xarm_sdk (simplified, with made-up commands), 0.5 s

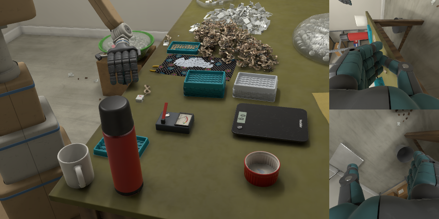R 661 -242 872, 0 0 -100, 0 100 0, 156, tips 0 -96 181, 43 93 184, 14 93 184, -14 93 184, -43 93 184. L 141 411 764, 86 -36 -36, -33 15 -93, 0, tips 0 -2 174, 43 -14 183, 14 -14 183, -14 -14 183, -43 -14 183. Camera 1270 36 1413, -75 35 -56, 47 88 -7
right.set_servo_cartesian([661.3, -241.5, 872.4, -179.8, -0.2, -180.0])
right.set_gripper_position(850)
right.move_thumb(0.0, -95.8, 180.6)
right.move_index(42.7, 92.9, 183.7)
right.move_middle(14.2, 92.9, 183.7)
right.move_ring(-14.2, 92.9, 183.7)
right.move_little(-42.7, 92.9, 183.7)
left.set_servo_cartesian([140.9, 410.8, 763.7, -111.0, 0.8, -112.9])
left.set_gripper_position(0)
left.move_thumb(0.0, -2.5, 174.3)
left.move_index(42.7, -14.4, 182.8)
left.move_middle(14.2, -14.5, 182.8)
left.move_ring(-14.2, -14.5, 182.8)
left.move_little(-42.7, -14.4, 182.8)

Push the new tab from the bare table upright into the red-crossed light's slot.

right.set_servo_cartesian([661.6, -241.4, 872.3, -179.9, -0.1, -180.0])
left.set_servo_cartesian([160.3, 418.2, 781.3, -132.7, 0.6, -118.2])
left.move_thumb(0.0, -12.1, 169.6)
left.move_index(42.7, -5.5, 179.7)
left.move_middle(14.2, -5.6, 179.7)
left.move_ring(-14.2, -4.5, 177.8)
left.move_little(-42.7, -6.2, 178.7)
